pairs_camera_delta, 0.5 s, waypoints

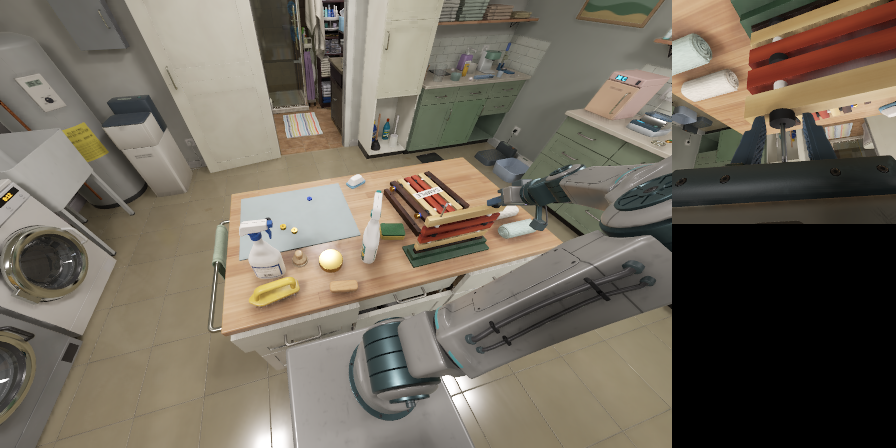R 527 -70 727, -1 9 100, -100 0 -1, 39. Base. Head -14 48. Camera 726, 0 -67 -74

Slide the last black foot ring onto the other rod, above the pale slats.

position x=-84 y=-22 z=-38 rotation rx=-1.4 ry=-3.2 rz=-4.3 | base forward=+0 left=+0 turn_left=+0.0
